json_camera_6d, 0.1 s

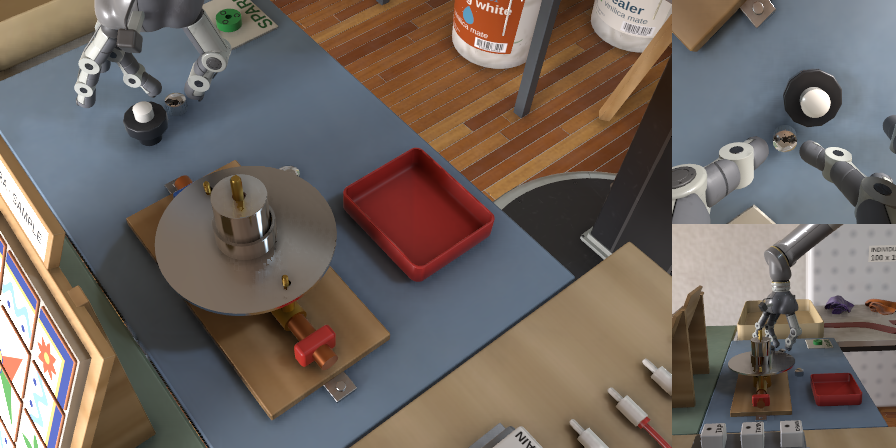R -193 -167 907, 0 59 80, -99 -9 7, 28, tips 0 -27 176, 30 96 176, 0 25 178, -30 96 176. Camera 1515, 0 -59 -80
{"arm": {"position": [-0.193, -0.167, 0.907], "rotation": [-0.109, 0.800, -0.590, -0.994, -0.085, 0.068], "gripper": 0.028, "thumb": [0.000, -0.027, 0.176], "index": [0.030, 0.096, 0.176], "middle": [0.000, 0.025, 0.178], "ring": [-0.030, 0.096, 0.176]}}

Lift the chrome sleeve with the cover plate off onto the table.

{"arm": {"position": [-0.183, -0.182, 0.866], "rotation": [-0.048, 0.804, -0.593, -0.999, -0.036, 0.032], "gripper": 0.060, "thumb": [0.000, -0.044, 0.176], "index": [0.030, 0.115, 0.165], "middle": [0.000, 0.042, 0.178], "ring": [-0.030, 0.115, 0.165]}}
